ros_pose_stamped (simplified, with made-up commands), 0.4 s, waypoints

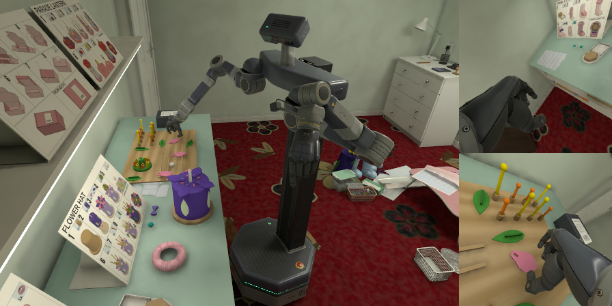R 440 -507 865, 0 1 -100, 49 -87 -1, 35, tips 15 12 111, 15 82 112, 6 44 74, -10 40 66, -21 39 60. L 302 519 1219, 0 0 -100, -64 -77 0, 26, tips 15 -18 125, 15 -75 126, 6 -44 74, -10 -40 66, -22 -39 60. Base. Camera 736 1095 1730, -32 -79 -53, -93 38 0
right_pose: {position: {x: 0.4399, y: -0.5069, z: 0.8654}, orientation: {x: -0.967, y: -0.254, z: -0.003, w: 0.004}}
right_gripper: {position: 0.0352}
right_thumb: {thumb_x: 0.0148, thumb_y: 0.0124, thumb_z: 0.1112}
right_index: {index_x: 0.0153, index_y: 0.0817, index_z: 0.1119}
right_middle: {middle_x: 0.0062, middle_y: 0.0436, middle_z: 0.0743}
right_ring: {ring_x: -0.0101, ring_y: 0.0402, ring_z: 0.0657}
right_little: {little_x: -0.0212, little_y: 0.0392, little_z: 0.0596}
left_pose: {position: {x: 0.3017, y: 0.5187, z: 1.2189}, orientation: {x: 0.940, y: -0.341, z: 0.002, w: 0.000}}
left_gripper: {position: 0.0261}
left_thumb: {thumb_x: 0.0147, thumb_y: -0.0184, thumb_z: 0.1246}
left_index: {index_x: 0.0148, index_y: -0.0752, index_z: 0.1255}
left_middle: {middle_x: 0.0064, middle_y: -0.0438, middle_z: 0.0744}
left_ring: {ring_x: -0.0096, ring_y: -0.0399, ring_z: 0.0659}
left_little: {little_x: -0.0217, little_y: -0.0390, little_z: 0.0596}
base: {forward: 0.0000, left: 0.0000, turn_left: 0.000}

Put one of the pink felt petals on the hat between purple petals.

right_pose: {position: {x: 0.4410, y: -0.5055, z: 0.8266}, orientation: {x: -0.968, y: -0.250, z: 0.000, w: -0.002}}
right_gripper: {position: 0.0355}
right_thumb: {thumb_x: 0.0147, thumb_y: 0.0124, thumb_z: 0.1112}
right_index: {index_x: 0.0154, index_y: 0.0816, index_z: 0.1119}
right_middle: {middle_x: 0.0063, middle_y: 0.0437, middle_z: 0.0736}
right_ring: {ring_x: -0.0100, ring_y: 0.0399, ring_z: 0.0650}
right_little: {little_x: -0.0208, little_y: 0.0392, little_z: 0.0597}
left_pose: {position: {x: 0.3019, y: 0.5188, z: 1.2188}, orientation: {x: 0.940, y: -0.341, z: 0.003, w: 0.001}}
left_gripper: {position: 0.0265}
left_thumb: {thumb_x: 0.0148, thumb_y: -0.0180, thumb_z: 0.1245}
left_index: {index_x: 0.0147, index_y: -0.0751, index_z: 0.1255}
left_middle: {middle_x: 0.0064, middle_y: -0.0438, middle_z: 0.0738}
left_ring: {ring_x: -0.0096, ring_y: -0.0399, ring_z: 0.0656}
left_little: {little_x: -0.0215, little_y: -0.0390, little_z: 0.0597}
